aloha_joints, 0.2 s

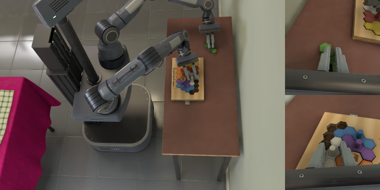R joints -34 73 13 67 107 -101 139, 524 -8 795, 28 -79 -55, -94 -33 0, 30. L joints 37 66 48 57 -8 68 87, 630 195 789, 11 -82 -57, -99 -13 0, 9. Torso joints 379. Base. Camera 519 -868 2386, -14 42 -89, 99 7 -13
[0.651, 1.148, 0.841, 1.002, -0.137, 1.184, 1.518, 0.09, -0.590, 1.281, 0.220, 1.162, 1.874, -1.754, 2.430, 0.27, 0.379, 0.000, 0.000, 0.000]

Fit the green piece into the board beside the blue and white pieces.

[0.649, 1.117, 0.844, 1.017, -0.124, 1.182, 1.540, 0.00, -0.593, 1.248, 0.223, 1.176, 1.878, -1.767, 2.415, 0.27, 0.379, 0.000, 0.000, 0.000]
